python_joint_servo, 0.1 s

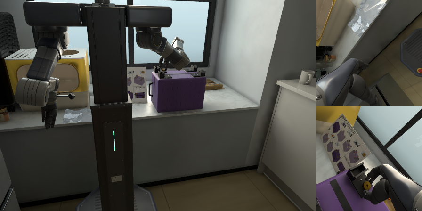R joints 55 63 -49 49 70 -72 -45, 598 -457 965, -1 2 -100, 92 40 1, 27, tips 15 25 124, 24 68 125, 6 68 125, -10 40 66, -21 40 59. L joints -13 -57 17 129 0 -63 -1, 128 305 812, -44 26 -86, -90 -4 44, 96, tips 15 12 123, 21 -106 124, 4 -106 125, -13 -107 122, -28 -104 102. Torso joints 637. Base. Camera -968 47 1392, 87 -26 -41, -27 -96 3
right.servo_j([0.959, 1.108, -0.853, 0.855, 1.220, -1.265, -0.792])
right.gripper.move(0.027)
right.move_thumb(0.015, 0.025, 0.124)
right.move_index(0.024, 0.068, 0.125)
right.move_middle(0.006, 0.068, 0.125)
right.move_ring(-0.010, 0.040, 0.066)
right.move_little(-0.021, 0.040, 0.059)
left.servo_j([-0.228, -0.997, 0.299, 2.252, 0.002, -1.099, -0.022])
left.gripper.move(0.096)
left.move_thumb(0.015, 0.012, 0.123)
left.move_index(0.021, -0.106, 0.124)
left.move_middle(0.004, -0.106, 0.125)
left.move_ring(-0.013, -0.107, 0.122)
left.move_little(-0.028, -0.104, 0.102)
torso.move(0.637)
base.move(0.000, 0.000, 0.000)

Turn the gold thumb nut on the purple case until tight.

right.servo_j([0.968, 1.097, -0.857, 0.877, 1.204, -1.255, -0.757])
right.gripper.move(0.020)
right.move_thumb(0.015, 0.029, 0.124)
right.move_index(0.024, 0.064, 0.125)
right.move_middle(0.006, 0.064, 0.125)
right.move_ring(-0.010, 0.040, 0.065)
